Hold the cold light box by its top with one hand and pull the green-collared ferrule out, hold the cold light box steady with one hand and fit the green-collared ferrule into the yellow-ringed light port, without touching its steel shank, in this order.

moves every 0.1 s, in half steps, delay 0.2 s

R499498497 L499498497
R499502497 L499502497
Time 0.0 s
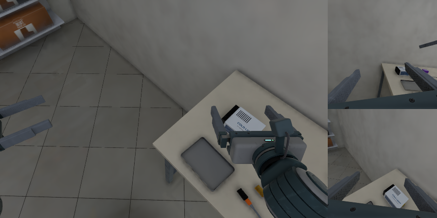C560 R546616316501552585600499499128e601603198 L410629325584511553553468422128e334699263

R499510497e501514504 L499512497e500514500
R497524497e501530504 L497528497e500530500
R497542497e501548504 L497544497e500546500
R497558497e499556502 L496558499e501560496
R499570497e501560498 L498568499e503568491
R499564497e501558498 L499566497e503566492
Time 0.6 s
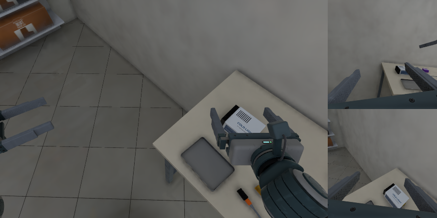C560 R546619316501552585600499499128e601606198 L410633325584512553553468422128e334702263

R499560497e500558500 L499560497e501562496
R499556497e501558503 L499556497e500560500
R499556497e501560504 L499556497e500560500
R499558497e501560504 L499558497e500560500
R497556497e501560504 L499558497e500560500
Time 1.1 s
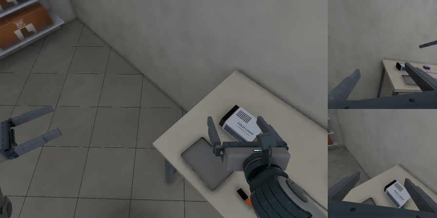C560 R546632316501552585600499499128e600616198 L410645325584512553553468422128e334714262

R497558497e501560504 L499558497e500560500
R497556497e501560504 L497556497e499558502
R499556497e501562504 L497556497e499558502
R499558497e501562504 L497558497e500560500
R499554497e501562504 L499554497e501558503
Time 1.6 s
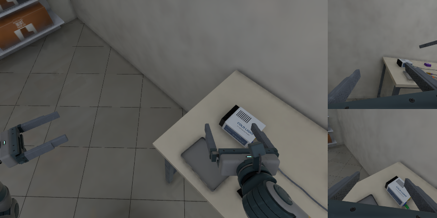C560 R546643316501552585600499499128e600628198 L410656325584512553553468422128e334726262

R499544497e501560509 L499546497e499550508
R499528497e501546509 L498530499e501536511
Re502528507 Le499520508
hold
hold
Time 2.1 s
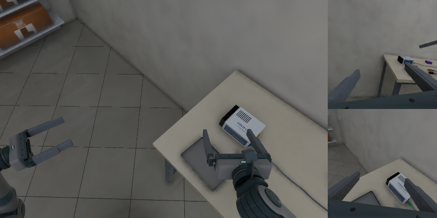C560 R546653316501552585600499499128e601639198 L410666325584512553553468422128e334736263

hold
R502500501500512519500 L516502497502502501500
R506502502498524542500 L539502498503504503500
R513506505495544577500 L574504500504508506500
R523510508492560605500 L603504501506510508485
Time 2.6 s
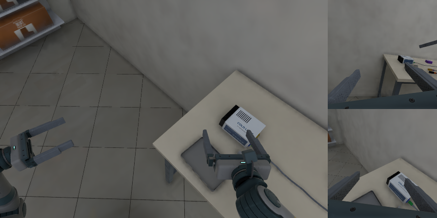C560 R546653316501552585600503497128e601640198 L411667325584512553553468421128e334737263

R530514512488572623500 L626506501507512511500
R537516517485580632500e504518506 L639506501506514513487
R540520518480584633500e506518508 L644508500506514513500
R542520519478586634500e504514508 L645508501508516513487
R544522519476588631500e502512511 L645508501509516511500
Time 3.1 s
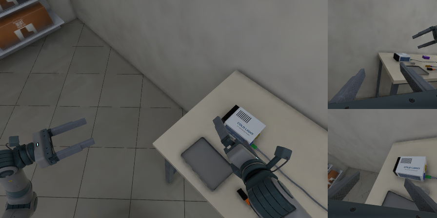C560 R551656319497557582566563459128e601642198 L432668326587515547549474417100e344735271

R544520519475590631500e502510511 L645508501509516511487
R542522519471594628500e503506516 L645506501509514511500
R542522519468596624500 L647508501508514513487
R542522519467598622500 L647508501508514513500
R542522519463600621500 L645508503508514513488e601468532
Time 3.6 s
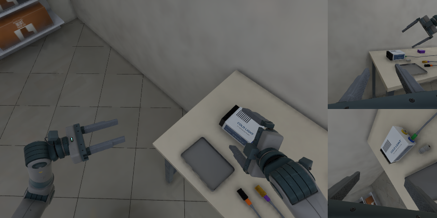C560 R560660323490565575469570436128e602644199 L459670327590520539542482411061e362731280

R542522519462602618500 L645508503509514511500
R542522519461604616500 L645506503509514511487
R542524519458606612500 L645506501509516511500
R542524519456608610500 L645506501509516511492
R540526518453610607500 L645508501506516513500e581440528
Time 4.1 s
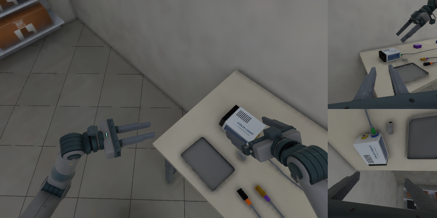C560 R568665327483572568404503473128e602645204 L488672328591526531535491407036e381725286

R540526520452612604500 L641508501506514513500e567426533
R538528519449614601500 L628506501507512511500e544416538
R537528521448616598500 L609504501508510509500e535420535
R537530521444616595500 L583502503506508506500e525434527
R535532520443618593500 L559502501e519450519
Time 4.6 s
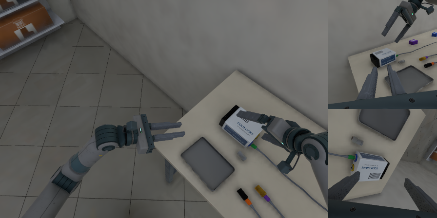C560 R576671331476577559433443548128e602646211 L515673329592532524526497403028e395713292

R533534520442620590500 L534500501
R531536521439620585500
R527538520439616579500
R521542520440608570500
R515544518449590557500
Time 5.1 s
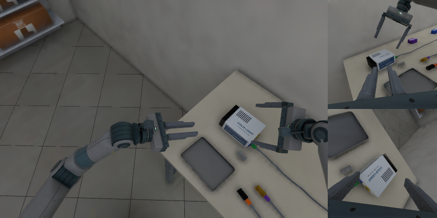C560 R583677335470582549523457587128e603651222 L524674329592534522523500403028e398704296

R508542515458566543500
R501532511472540526500
R496524507483520513500
hold
hold
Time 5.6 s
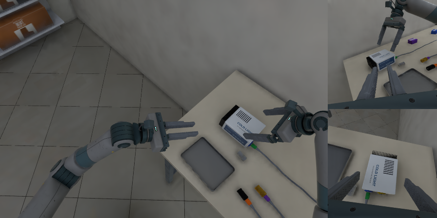C560 R586685339464584540572497570128e601664235 L524674329592534522523500403028e398704296

hold
hold
R499498497
hold
R497496495 L499496497
L497494495
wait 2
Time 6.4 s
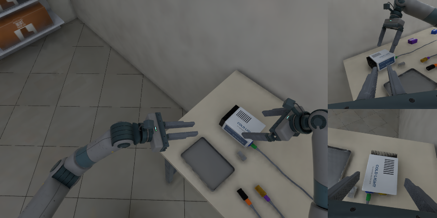C560 R585687339464585539573500568128e601666237 L524674329592534522523500403028e398704296

hold
L498498499
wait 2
R493508502
R489520507500498500500
R480538514e499510504
R476550519e497512508
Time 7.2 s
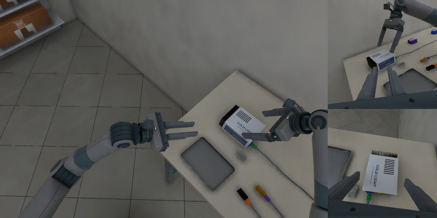C560 R585686339464585539573500568128e601666236 L524674329592534522523500403028e398704296

R473558523
R473560525
R473556525
R474552521
R480540516
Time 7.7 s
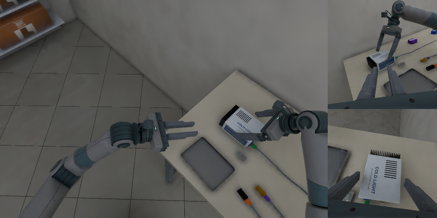C560 R581696343464585538572500569128e600667237 L524674329592534522523500403028e398703296

R483528511
R489516507
hold
hold
R499498497500500500460
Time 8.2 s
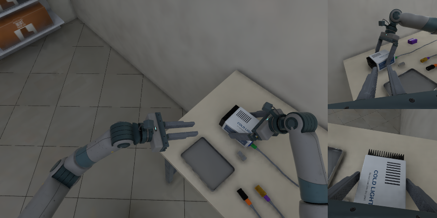C560 R578704346464585538572500569128e600670239 L524674329592534522523500403028e398703296

R499496497500500500460
R499496497500500500461
hold
hold
hold
hold
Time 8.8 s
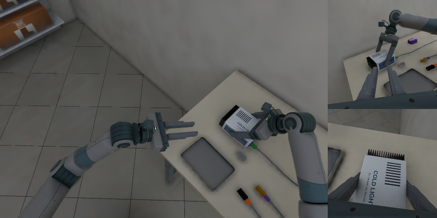C560 R578704347464585538572500569110e600671239 L524674329592534522523500403028e398704296

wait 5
R493488496500494500500
R489482494500488500500
R478478490500480500500
R468474489500474500500
R460476486502470501500
R457480483500466500500
R457490483502466501500
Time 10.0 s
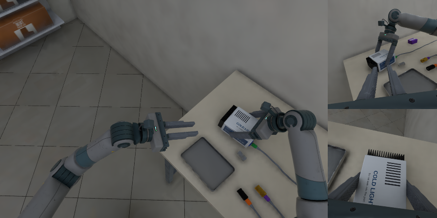C560 R575703346461585535567500575110e599672242 L524674329592534522523500403028e398704296

R459500484500468500500
R468506487500474500500
R480508491500480500500
R490504492
R496500494
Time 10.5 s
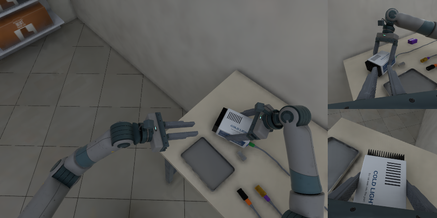C560 R568702344454585526550500587110e597676247 L524674329592534522523500403028e398703296

hold
R497494495500498500500
hold
R499492497
hold
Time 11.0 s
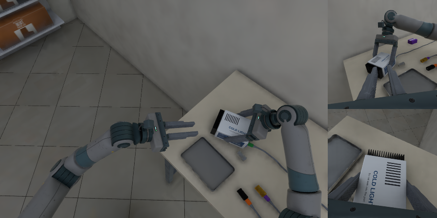C560 R567704343453585523545500589110e596677248 L524674329592534522523500403028e398703296

hold
R497496497502500501518
hold
R497502497500500500500
hold
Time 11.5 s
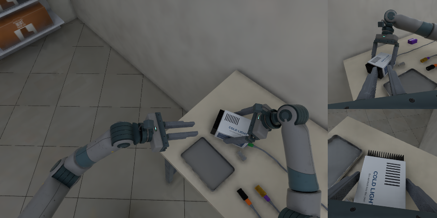C560 R567703343452585524544500590128e596677248 L524674329592534522523500403028e398703296

R501498498
R506486496
R512472489
R524452485503500499500
R534434480503500497500 L501498498
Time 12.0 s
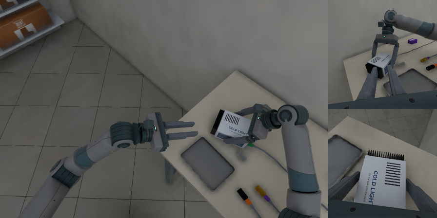C560 R567703343452585523544500590128e596677248 L524674329592534522523500403028e398704296

R544422475506500496500 L511500499
R549420468507500492484 L526502505501500498500e511486504
R553426461510500491500 L551508511501498496500e516470508
R555434451512502489480 L574514519503498492500e529464508
R556454441515502488500 L590518522503496491500e539460505
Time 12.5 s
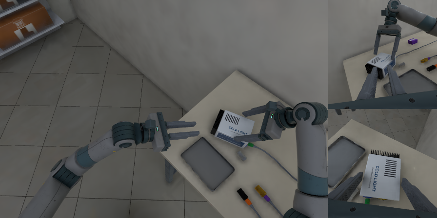C560 R574691339454585526544497590112e597673247 L526674330592533522523500403028e399703296

R551474431518502485480 L597522525504496489500e551466498
R547496425520500484500e522356334 L599524525504496489500e556462498
R542510421522500480480e507348329 L599526527504496489500e564466492
R536522424524502481500 L590526526503496491500e563466490
R533528429523502482480 L579526523503496491500e558466490
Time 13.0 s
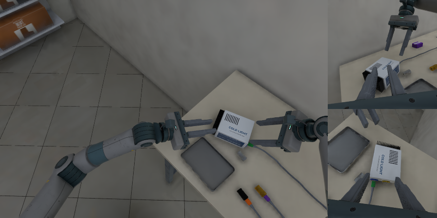C560 R584685328463586535544483588057e602657227 L544678334593528524525500403028e406696297

R527528439520502486500 L562520517503496492500e545468492
R520522454514502490500 L543516510e534474495
R510514472509502492500 L525508506e522480497
L511504504501498498500
R500500494503500499500
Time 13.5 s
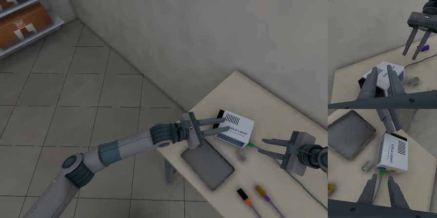C560 R590690317472584546542467585032e600638202 L557683338594523526527500404028e415690296

R499498496
hold
hold
hold
hold
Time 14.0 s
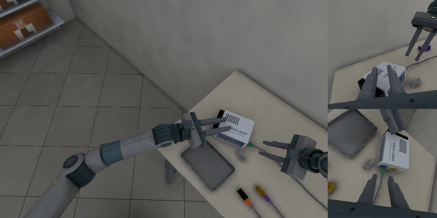C560 R591691316473584548542466584032e600637199 L558684339594522527527500404028e416689295

R496508505 L506510500e508486501
R492522512 L514522503e509468505
R488538521 L516536503e509468505
R484550528 L511542504e508478503
R483556532 L504540501e506494500
R481558532 L501534498e506508496
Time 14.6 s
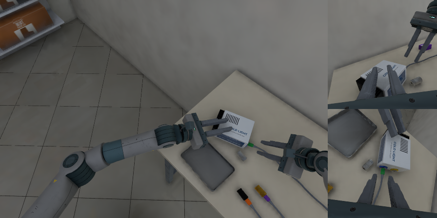C560 R590695318473584548542466584032e600638200 L561687339594522527527500404028e417686296

R482554528 L499530497
R483546524 L499528497
R487534519 L499534497
R491524514 L498540499
R495514509
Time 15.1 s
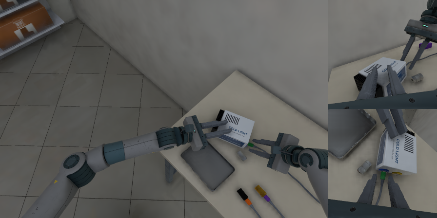C560 R587705323473584548542466584032e602641206 L561691339594520527527500404028e417687296

R498508506
hold
hold
hold
R500500500500498500468
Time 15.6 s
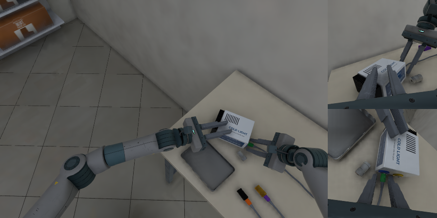C560 R586707325473584548542466584032e602643209 L561691339595516526527500404028e417689295

hold
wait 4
R503498497
R508498494
R518498491
R526498486
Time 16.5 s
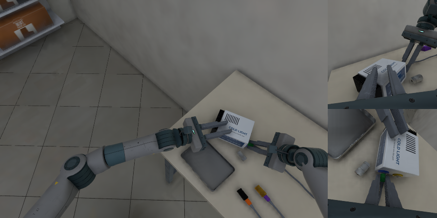C560 R586707325473583548542465584013e602643209 L561691339595516526527500404028e417690295

R536498481 L497540503
R544496477
R549496474499502497500
R549496474
R538498481
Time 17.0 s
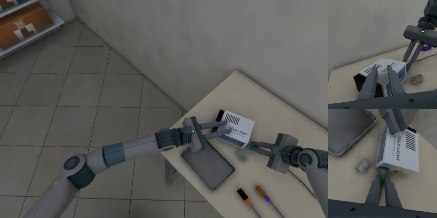C560 R589707324472583548542466584013e602643207 L561691339595516526527500404028e417690295

R529500489
R527500503 L494540506
R526500515 L496540505
R525500532
R521500543
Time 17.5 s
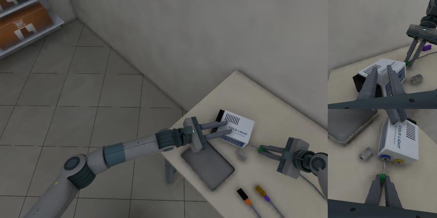C560 R596707320473584548542466584013e602642205 L561691339595516526527500404028e417690295

R519500549
R516500548 L496540505
R510500539
R505500529
hold
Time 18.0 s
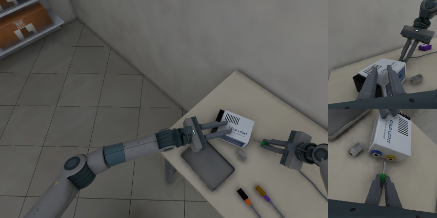C560 R600707327473584547542466584013e603647212 L561691339595516526527500404028e417690295

hold
hold
R499500502
hold
hold
hold
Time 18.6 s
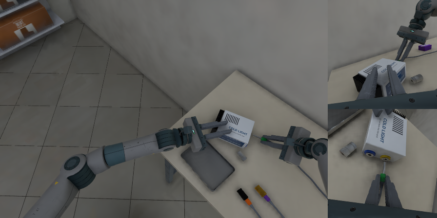C560 R601707331473584548542466584013e603649216 L561691339595516526527500404028e417690295

hold
R501504503
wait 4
R495500503501498503500
R490502505503496505500
R487502506504496508500
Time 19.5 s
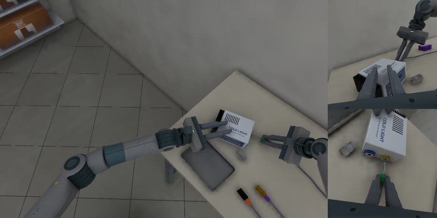C560 R601707331473584548542466584013e603650216 L561691339595516526527500404028e417690295

R487502506503498505500
R489500507
R489500507
R487500506
R485500506
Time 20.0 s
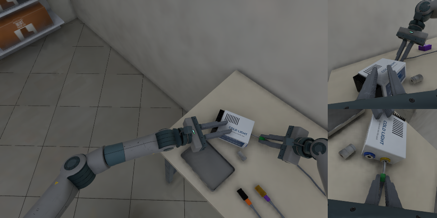C560 R599708332470582548541466584013e603650216 L561691339595516526527500404028e417689295

R487502506
hold
L497540503
hold
hold
